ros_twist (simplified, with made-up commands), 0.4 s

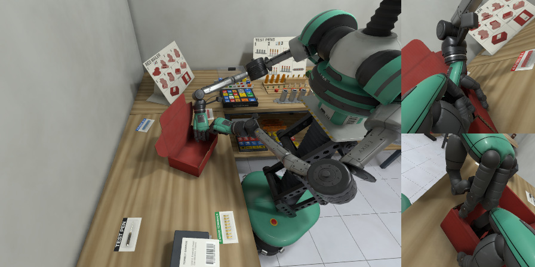R 508 -99 26, -10 0 -99, 0 100 0, 11, tips 15 24 123, 21 53 125, 5 48 120, -12 45 114, -28 77 109. L 465 -80 81, 35 -28 -89, -71 55 -45, 0, tips 21 -45 80, 17 -49 124, 6 -44 74, -10 -40 66, -22 -39 60. Base. Camera 565 583 713, -3 -72 -69, -100 5 -1

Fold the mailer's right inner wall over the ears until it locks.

right_twist: {linear: {x: 0.000, y: 0.000, z: 0.000}, angular: {x: 0.00, y: 0.00, z: 0.00}}
right_gripper: {position: 0.000}
right_thumb: {thumb_x: 0.002, thumb_y: 0.010, thumb_z: 0.002}
right_index: {index_x: -0.001, index_y: 0.016, index_z: 0.000}
right_middle: {middle_x: -0.001, middle_y: 0.013, middle_z: 0.008}
right_ring: {ring_x: -0.001, ring_y: 0.018, ring_z: 0.009}
right_little: {little_x: 0.000, little_y: 0.000, little_z: 0.000}
left_twist: {linear: {x: 0.000, y: 0.000, z: 0.000}, angular: {x: 0.00, y: 0.00, z: 0.00}}
left_gripper: {position: 0.000}
left_thumb: {thumb_x: 0.000, thumb_y: 0.000, thumb_z: 0.000}
left_index: {index_x: 0.002, index_y: 0.015, index_z: -0.005}
left_middle: {middle_x: 0.000, middle_y: 0.000, middle_z: 0.000}
left_ring: {ring_x: 0.000, ring_y: 0.000, ring_z: 0.000}
left_little: {little_x: 0.000, little_y: 0.000, little_z: 0.000}
cmd_vel: {linear: {x: 0.000, y: 0.000}, angular: {z: 0.000}}
